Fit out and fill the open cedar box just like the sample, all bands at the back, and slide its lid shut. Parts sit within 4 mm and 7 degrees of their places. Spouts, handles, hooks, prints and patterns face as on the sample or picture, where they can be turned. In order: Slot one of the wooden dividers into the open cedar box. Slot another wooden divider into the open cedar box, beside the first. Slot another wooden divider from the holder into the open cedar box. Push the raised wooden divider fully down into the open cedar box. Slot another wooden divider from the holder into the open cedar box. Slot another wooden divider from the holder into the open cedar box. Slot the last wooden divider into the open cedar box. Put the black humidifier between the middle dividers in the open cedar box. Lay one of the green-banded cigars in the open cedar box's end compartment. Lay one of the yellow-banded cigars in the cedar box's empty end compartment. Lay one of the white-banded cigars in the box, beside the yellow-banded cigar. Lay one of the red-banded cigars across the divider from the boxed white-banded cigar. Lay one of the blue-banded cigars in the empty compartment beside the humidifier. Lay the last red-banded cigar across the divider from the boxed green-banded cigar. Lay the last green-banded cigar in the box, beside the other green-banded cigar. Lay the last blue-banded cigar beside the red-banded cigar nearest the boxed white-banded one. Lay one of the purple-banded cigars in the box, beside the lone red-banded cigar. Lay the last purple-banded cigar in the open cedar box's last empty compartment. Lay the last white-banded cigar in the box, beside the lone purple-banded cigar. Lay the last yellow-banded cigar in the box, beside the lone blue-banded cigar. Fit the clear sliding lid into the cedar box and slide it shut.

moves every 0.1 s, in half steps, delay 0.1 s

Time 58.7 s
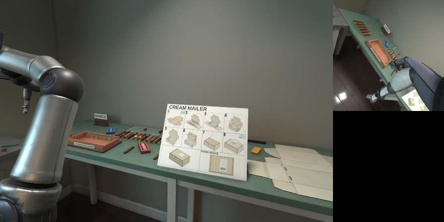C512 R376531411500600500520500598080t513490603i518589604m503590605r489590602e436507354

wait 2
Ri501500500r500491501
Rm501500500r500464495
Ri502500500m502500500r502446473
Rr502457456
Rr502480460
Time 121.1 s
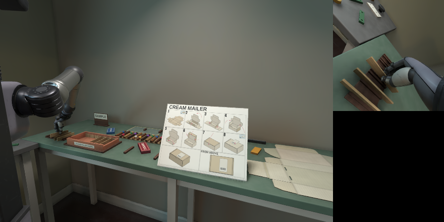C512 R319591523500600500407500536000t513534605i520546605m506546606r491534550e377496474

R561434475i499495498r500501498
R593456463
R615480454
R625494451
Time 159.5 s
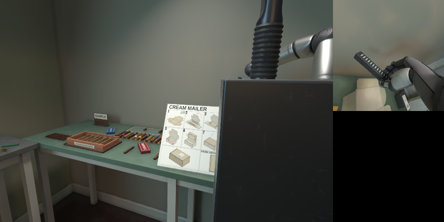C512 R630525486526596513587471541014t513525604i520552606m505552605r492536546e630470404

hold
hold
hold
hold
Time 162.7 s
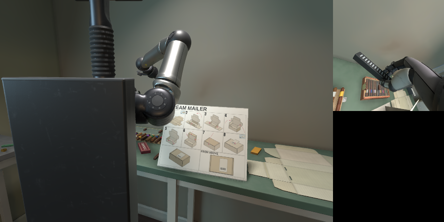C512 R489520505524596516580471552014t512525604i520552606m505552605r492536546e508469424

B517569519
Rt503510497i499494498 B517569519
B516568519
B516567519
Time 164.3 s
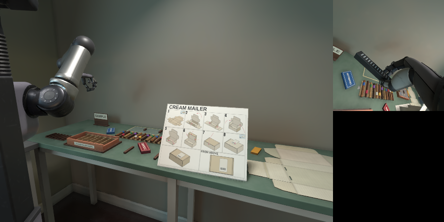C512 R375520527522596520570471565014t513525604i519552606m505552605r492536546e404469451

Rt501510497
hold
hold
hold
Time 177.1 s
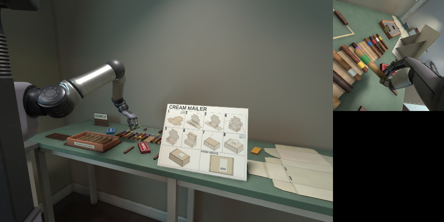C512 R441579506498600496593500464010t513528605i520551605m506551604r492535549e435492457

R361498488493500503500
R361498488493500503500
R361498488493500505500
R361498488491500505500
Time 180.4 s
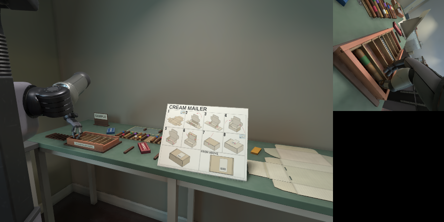C512 R359592499493598481593500463021t513522605i520556605m506556605r492534551e385506476

R499496498r500500504
R499492498
R499478498
R501462497e504472492
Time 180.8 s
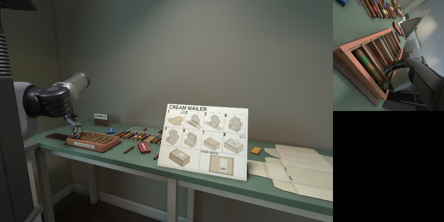C512 R359590499493598481593500463022t513522605i520556605m506557606r492534555e386506476

R520452497i500501500
R556452496502500499500
R594462495504500499500
R621478493506500498500
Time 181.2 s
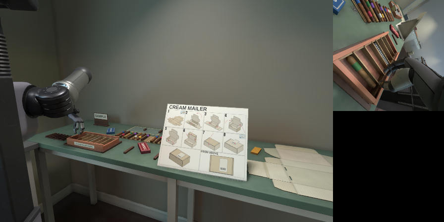C512 R366583499493598483593500463022t513522605i520557605m506557606r492534555e392498474

R634490492506500498500
R638496493
R638498493506498498500
R638500493
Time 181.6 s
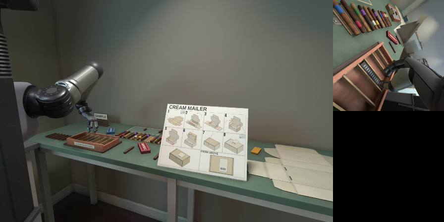C512 R389582499494599485593500463022t513522605i520557605m506557606r492534555e409493470

R638500491505500496500e582480463
R638498491505500496500
R638498491505500496500
R638498493506500498500
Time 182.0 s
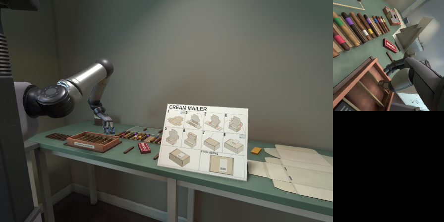C512 R413582498495599488593500463022t513522605i520557605m506557606r492534555e423490463

R638498493506500498500
R638498493506500498500
R638500493505498496500
R638500493505498496500
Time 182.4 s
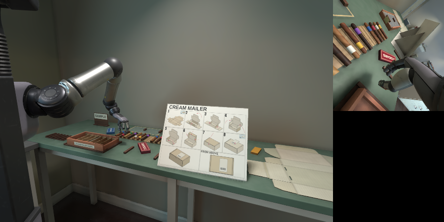C512 R434582497496600491593501463022t513522605i520557605m506557606r492534555e433490457

R638498493507500495500
R638498493
R638498493505500496500
R638498493505500496500
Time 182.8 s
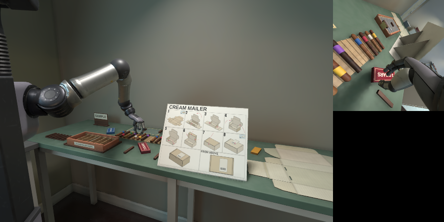C512 R461582496497600494593501464022t513522605i520557605m506557606r492534555e445493447

R638498493507498495500
R638500493507498495500
R634510492
R626526493506500498500
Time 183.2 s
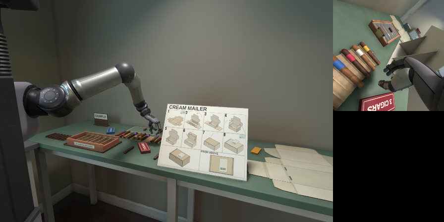C512 R484583496499600498593500464022t513522605i520557605m506557606r492534555e451498441

R605538495
R575544495503500497500
R544534496
R521520499
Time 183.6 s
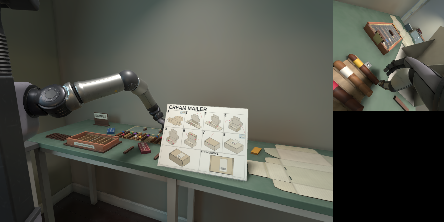C512 R499589495499600499593500464022t513522605i520557605m506557606r492534555e454506442

R506506500502500499500
hold
hold
hold
R486512503
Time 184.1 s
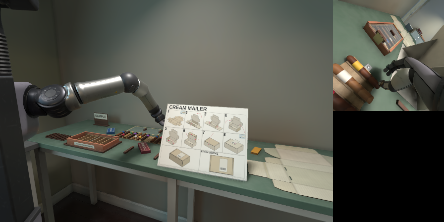C512 R500590495500600500593500464022t513522605i520557605m506557606r492534555e454507443

R477524507
R476534509
R483536506t500505500i500495500m499495500
R493528503t500506500m499494500
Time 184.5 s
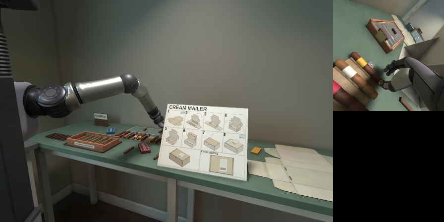C512 R498595496500600500593500464022t513522605i520557605m506557606r492534555e453509446

R497518499t500506500i500494500m500494500
Rt500506500i500494500m500494500
Rt500500499i500494500m500499500
Rt501505498i499498499m500497498
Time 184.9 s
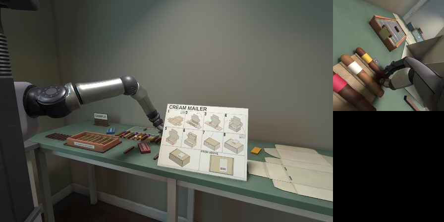C512 R497597496500600500593500464012t512527605i520551606m505551606r492534555e452510446

Rt501509497i499497498m500496497r500500498
Rm500496498
Rr500500497
hold
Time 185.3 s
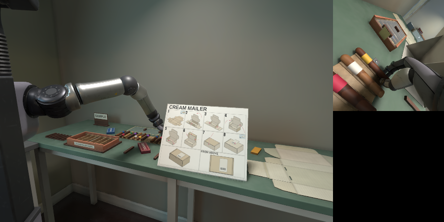C512 R497598496500600500593500464011t512527604i520551605m506551605r492534554e452510446

R497496499r500500498
R497484499
R497464499r500500498
R497434497
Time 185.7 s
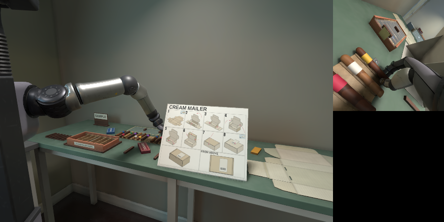C512 R497596496500600500593500464011t513527604i520551605m506551605r492534551e453509446

R492402496
R467400493498500501500r500501498e498438467
R426424485494500502500
R391456477490500502500
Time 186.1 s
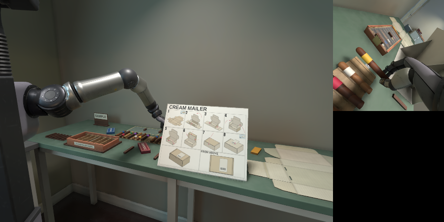C512 R494582496499600500593501464011t513527604i520551605m506551605r492535549e453502441

R369480475490500502500
R362492473489500504500
R360498474489500504500
R358498474489500504500
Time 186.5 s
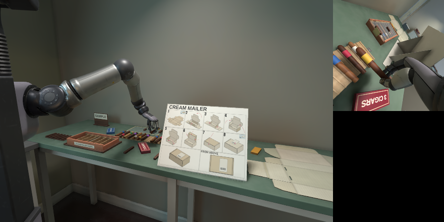C512 R470579491498600494594500465011t513527604i520551605m506551605r492535548e449492440

R356500475489500504500
R355500473489500504500
R355500473489500506500
R357500473489500506500
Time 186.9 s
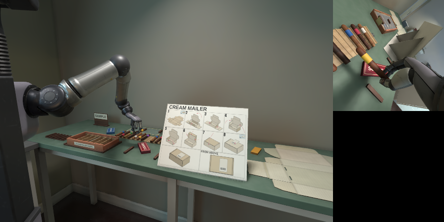C512 R446579487496599488594499465011t513527604i520551605m506551605r492535548e443488445

R357500473489500506500
R360502474489500504500
R362504475489500504500
R378508477491502505500
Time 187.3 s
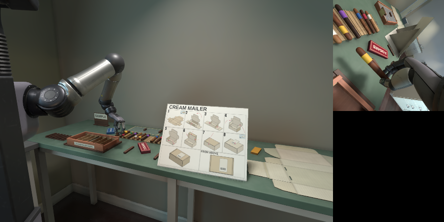C512 R426579483494598482594499465011t513527604i520551605m506551605r492535548e437486450

R402512483493502505500
R434510489
hold
R484502497
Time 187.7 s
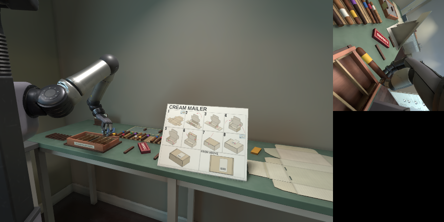C512 R410581480492597479593500464011t513527604i520551605m506551605r492535548e428487458

hold
R497500499
hold
R499500498498500501500
R500512500494500502500
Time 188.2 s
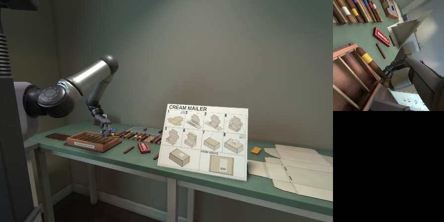C512 R410581480492597478593500464011t513527604i520551605m506551605r492535548e428487458

R498526501491500504500
R498536501
R498540501
R498538501
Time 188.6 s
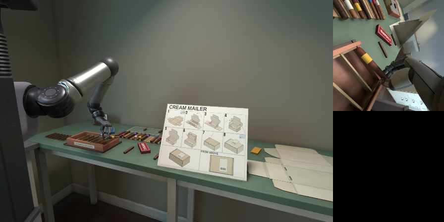C512 R410585480490596474593500464011t513527604i520551605m506551605r492535548e428490460

R497534499500502500500t501506499i499497499m500497499r500501500
R497524499t500502500i500499500m500499500r500501500
R500516500t500499500i500501500m500501500r500499500
Rt500498500i500502500m500502500r500499500
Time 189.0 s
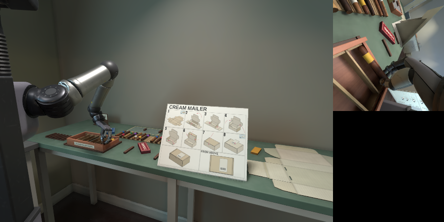C512 R410591480490596474593500463012t512526605i520551605m506552606r492536548e426493463

R498504501t501497500i500504500m500503500
Rt501497500i501505501m500504500
Ri501506501
Ri501506501
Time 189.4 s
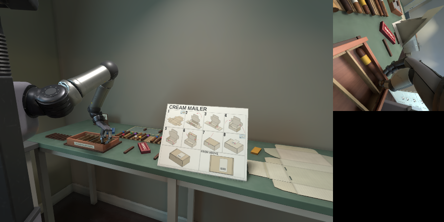C512 R410591480490596474593500463018t513523605i519552605m506555606r492535548e426493464

Ri501507501
hold
R500498500i502507502
R501494497i502508502
R501478497
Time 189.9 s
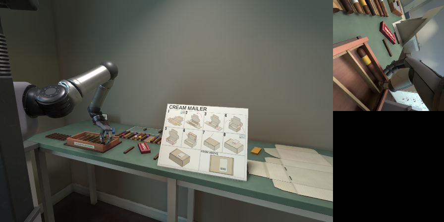C512 R410591480490596475593500463022t513522605i521557606m506556606r492535548e426493464

R504460499i501504500m500501500r500500501
R527450505502500499500i499498499r500499504
R564454512506500498500i499496499r500499505
R601468520509498496500r500499505
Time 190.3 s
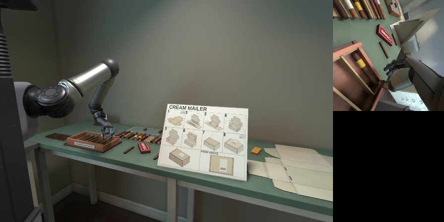C512 R414584481490596476593500463023t513522605i521559605m506557606r492534552e430490459

R624482524511498494500
R636492526512498493500r500500502
R638496525512500493500
R638498527514500492500
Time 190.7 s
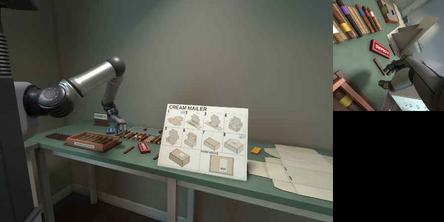C512 R433582485492598481593500464022t513522605i520557605m506557606r492533555e438489452

R638498527514500492500
R640498526514498492500
R640498526515498494500
R640498526515500494500
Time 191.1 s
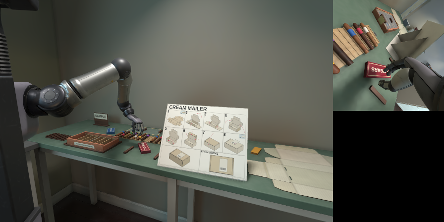C512 R457582490495599489593500464022t513522605i520557605m506557606r492533555e445492445

R639500529514500492500
R634512527512500493500
R625528526511498494500
R601540520509498495500
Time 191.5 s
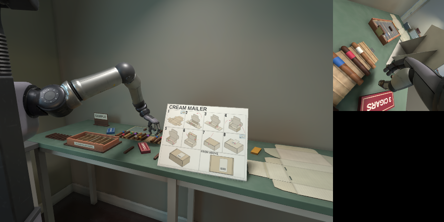C512 R480583495498600496593501464022t513522605i520557605m506557606r492534555e450497442

R574544515507500495500
R541534508
hold
R504506500
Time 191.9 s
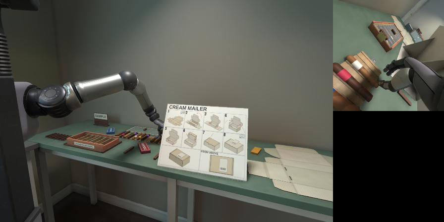C512 R492590498500600499593500464022t513522605i520557605m506557606r492534555e452504445

hold
hold
hold
R484510504500502500500
R473522508500504500500
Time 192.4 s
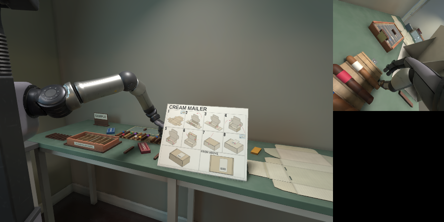C512 R493591498500600500593500464022t513522605i520557605m506557606r492534555e452505445

R473534508
R482536504t500505500i500496500m500495500
R491530504t500506500i500495500m500494500
R496518501t500506499i500495500m500494499
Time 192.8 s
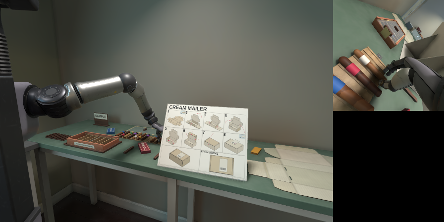C512 R489597499500600500593500463016t513525605i520554605m506554606r492534555e450508449

Rt500506499i500495500m500494499
Rt500501500i500495500m500499500
Rt500503499i499499499m499498499
R497502499t501508498i499498499m499496498r500501499
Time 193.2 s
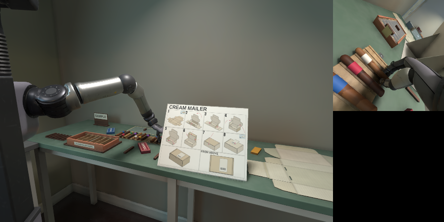C512 R489598499500600500593500463012t512526605i521551606m506552606r492534555e450509449

Rt501509497r500500497
Rt501508498i499497499
R497500497i499496499r500500498
R497496499m500495498r500500498
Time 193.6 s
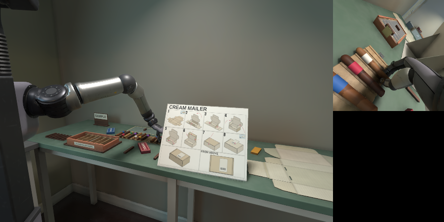C512 R489598499500600500593500463011t513528604i520552605m505552605r492534552e450509449

R497484499r500500498
R497466499
R497436497r500501498
R494406496
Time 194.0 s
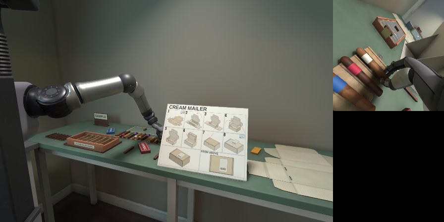C512 R489595499500600500593500463011t513528605i520552605m505552605r492534550e450507449

R471402492498500501500
R434422484496500501500
R398452479493500503500t500507498m500496499r500501499e484446487
R375476474491500504500
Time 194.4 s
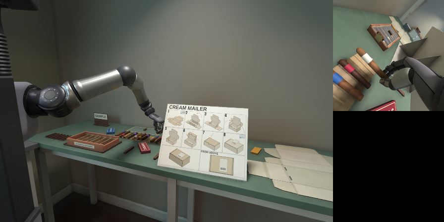C512 R480580498499600499593500463011t513528605i520552605m505552605r492535549e450497442

R365490472489498504500
R365498470489498504500
R363500470489498504500
R363500470489500504500
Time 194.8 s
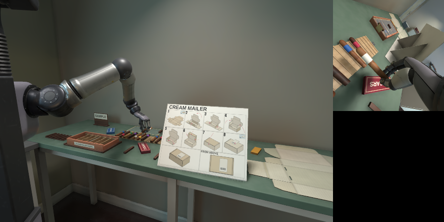C512 R461579493497600493593500464011t512528605i520552605m506552605r492536548e447492443

R361500471489500504500
R360500469489500504500
R363500470489500506500
R363498470489500506500
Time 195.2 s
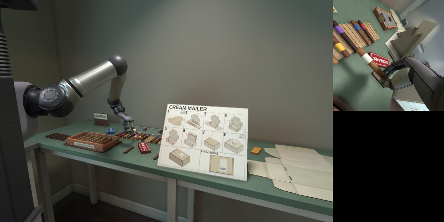C512 R438579488496599487593499464011t512528605i520552605m506552605r492536548e441488448

R365500472491500505500
R368504473491498504500
R384510475491498504500
R409514479
